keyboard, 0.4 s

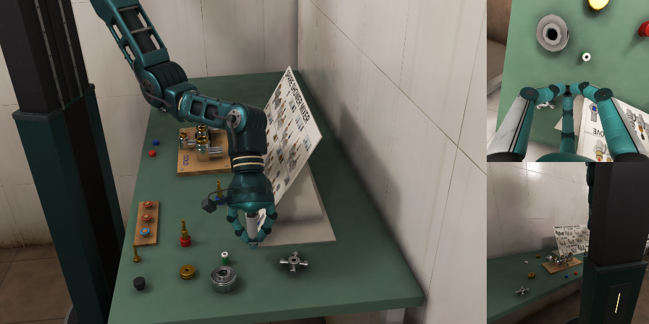R -10 630 773, 1 100 -1, -2 1 100, 11, tips 0 -13 152, 11 6 152, -13 7 152. Base. Camera 1544, -2 50 87, 100 5 0

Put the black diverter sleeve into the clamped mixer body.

> a28 r28 w72 q3 x11
